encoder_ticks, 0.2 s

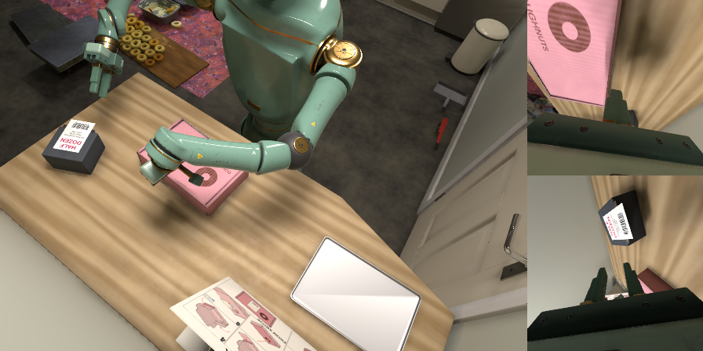R joints 45 79 -34 126 75 -41 -50, 548 -283 166, 76 44 -48, -49 -10 -86, 30. L joints 93 16 -66 66 126 -111 -9, 608 45 131, -5 -38 -93, 100 -5 -3, 0. Torso joints 239. Base. Camera 832 487 873, -45 -27 -85, -62 78 8
2559,2949,1661,3485,2899,1582,1482,30,3101,2235,1297,2802,3477,789,1947,0,239,0,0,2048

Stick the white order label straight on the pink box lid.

2475,3010,1662,3442,2817,1805,1381,30,3095,2240,1295,2810,3482,787,1949,0,239,0,0,2048
